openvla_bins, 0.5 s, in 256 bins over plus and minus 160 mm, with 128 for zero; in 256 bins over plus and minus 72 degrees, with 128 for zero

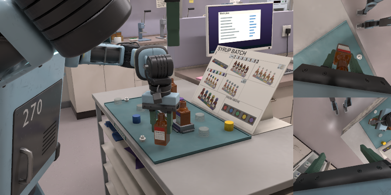R 52 -121 543, 5 95 31, 9 -31 95, 110. L 49 103 911, 5 95 31, -93 -7 37, 42. Base. Camera 457, -5 -95 -31

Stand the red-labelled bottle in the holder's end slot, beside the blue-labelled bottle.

128 128 128 128 128 128 255 122 34 149 129 142 132 76 128 128 128
